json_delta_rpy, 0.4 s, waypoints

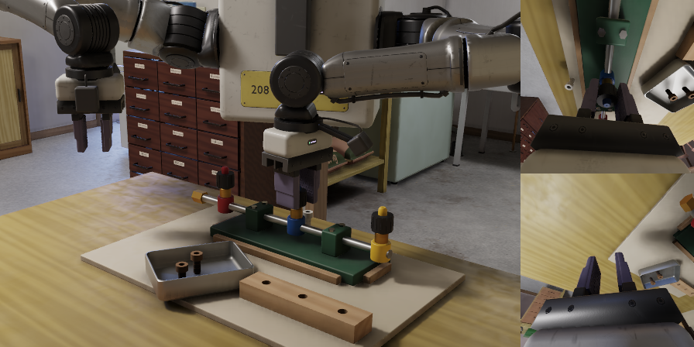R 411 -251 156, 0 0 -100, -33 95 0, 26. L 414 72 96, 0 0 -100, 85 -53 0, 28. Base. Camera 1335 248 417, -93 -23 -29, -24 97 0

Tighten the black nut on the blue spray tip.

{"right": {"position": {"x": -0.3, "y": 0.2, "z": -0.1}}, "left": {"position": {"x": -1.3, "y": 0.7, "z": 0.0}, "rotation": {"roll": 0.0, "pitch": 0.0, "yaw": -11.5}, "grip": 0.00}, "base": {"forward": 0.0, "left": -0.1, "turn_left": 0.0}}
